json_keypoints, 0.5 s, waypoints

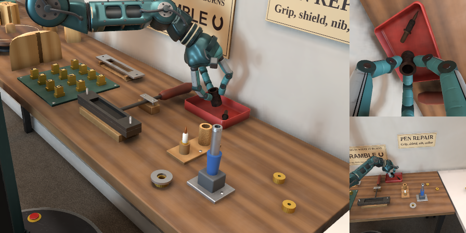R 519 198 64, 31 14 -94, -95 5 -31, 23, tips 0 -20 152, 17 10 152, -17 10 152. Base. Camera 622 -767 507, -18 86 -48, 97 23 5
{"arm": {"points": [481.1, 181.6, 176.5, 538.9, 197.2, 70.3, 498.1, 199.4, 57.1], "thumb": [0.0, -19.7, 152.2], "index": [17.2, 10.0, 152.3], "middle": [-16.9, 9.8, 152.3]}, "base": [0.0, 0.0, 0.000]}

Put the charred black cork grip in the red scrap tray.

{"arm": {"points": [481.1, 181.8, 160.9, 532.0, 197.8, 52.5, 505.5, 199.2, 43.9], "thumb": [0.0, -12.7, 149.2], "index": [8.2, 3.9, 148.3], "middle": [-7.9, 4.8, 148.3]}}
